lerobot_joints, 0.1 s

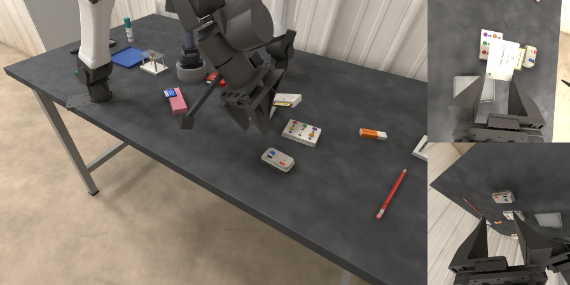R joints 39 27 78 43 72 -71, 448 35 114, 19 56 -80, -86 -30 -42, 55. L joints 58 3 122 52 127 -84, 322 141 93, 52 29 -80, 60 -79 11, 49. Camera 804 -150 442, -70 20 -68, 27 96 0
{"right_j1.pos": 39.2, "right_j2.pos": 27.2, "right_j3.pos": 78.2, "right_j4.pos": 42.5, "right_j5.pos": 71.5, "right_j6.pos": -71.1, "right_grip.pos": 73, "left_j1.pos": 57.7, "left_j2.pos": 3.4, "left_j3.pos": 121.6, "left_j4.pos": 52.3, "left_j5.pos": 126.7, "left_j6.pos": -83.9, "left_grip.pos": 65}

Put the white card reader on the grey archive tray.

{"right_j1.pos": 34.8, "right_j2.pos": 27.4, "right_j3.pos": 78.0, "right_j4.pos": 42.4, "right_j5.pos": 71.5, "right_j6.pos": -71.0, "right_grip.pos": 73, "left_j1.pos": 56.1, "left_j2.pos": 4.8, "left_j3.pos": 119.1, "left_j4.pos": 54.2, "left_j5.pos": 123.6, "left_j6.pos": -77.5, "left_grip.pos": 52}
